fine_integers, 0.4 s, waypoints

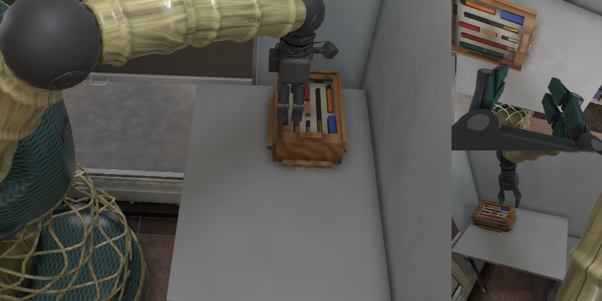R 705 -20 230, -1 0 -100, -5 -100 0, 70. Camera 592 -820 1074, -2 62 -78, 100 1 -1
70470,-2043,22964,31383,-808,-93,6964

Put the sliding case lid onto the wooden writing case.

done
